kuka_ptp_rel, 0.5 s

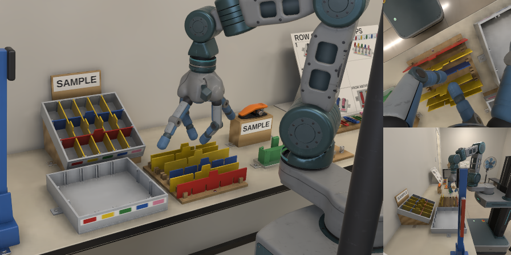R joints -1 -34 -13 127 0 66 17, 431 148 142, 0 0 -100, 95 30 0, 10, tips 0 -14 158, 124 0 138, 0 15 158, -124 0 138. Torso joints 510. Camera -513 776 636, 78 -50 -39, -52 -85 5

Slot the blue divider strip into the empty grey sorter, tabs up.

PTP_REL {A1 2.99, A2 5.19, A3 5.32, A4 2.86, A5 -0.50, A6 -7.88, A7 6.66}
GRIP(9.0)
